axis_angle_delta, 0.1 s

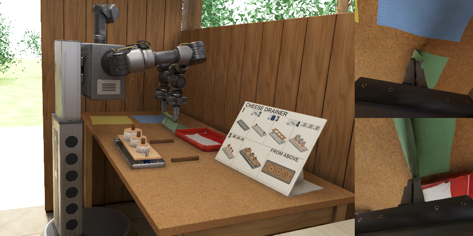R 472 -112 98, 0 0 -100, 99 -13 0, 2. L 507 105 99, 0 0 -100, 99 -13 0, 2. Base. Camera -469 -1709 458, 50 84 -19, 86 -50 6

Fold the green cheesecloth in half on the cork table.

right position: 0.2 -0.1 0.2; rotation: -0.89 -0.33 -0.31 0.2; gripper: 0.4
left position: 0.2 0.0 0.1; rotation: 0.85 -0.51 0.12 0.2; gripper: 0.3
base: 0.0 0.0 0.0
